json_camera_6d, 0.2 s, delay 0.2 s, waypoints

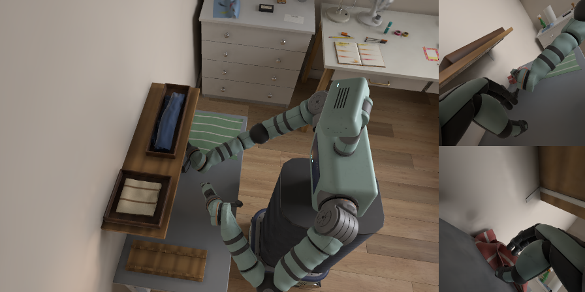R -201 -22 1537, -43 -10 90, -38 -88 -28, 32, tips 13 17 105, 18 62 105, 3 62 105. L -38 185 1268, -3 27 96, 51 83 -22, 30, tips 13 -18 104, 18 -61 105, 4 -61 105. Base. Camera 2111, 4 -55 -83
{"right": {"position": [-0.201, -0.022, 1.537], "rotation": [-0.815, 0.468, -0.342, -0.384, -0.878, -0.285], "gripper": 0.032, "thumb": [0.013, 0.017, 0.105], "index": [0.018, 0.062, 0.105], "middle": [0.003, 0.062, 0.105]}, "left": {"position": [-0.038, 0.185, 1.268], "rotation": [0.860, -0.484, 0.159, 0.509, 0.833, -0.216], "gripper": 0.030, "thumb": [0.013, -0.018, 0.104], "index": [0.018, -0.061, 0.105], "middle": [0.004, -0.061, 0.105]}, "base": [0.000, 0.000, 0.000]}

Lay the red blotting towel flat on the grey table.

{"right": {"position": [-0.204, -0.026, 1.541], "rotation": [-0.815, 0.468, -0.342, -0.384, -0.878, -0.285], "gripper": 0.033, "thumb": [0.013, 0.017, 0.105], "index": [0.018, 0.062, 0.105], "middle": [0.003, 0.062, 0.105]}, "left": {"position": [-0.037, 0.184, 1.268], "rotation": [0.860, -0.484, 0.159, 0.509, 0.833, -0.216], "gripper": 0.030, "thumb": [0.013, -0.018, 0.104], "index": [0.017, -0.059, 0.106], "middle": [0.004, -0.060, 0.105]}, "base": [0.000, -0.001, 0.000]}
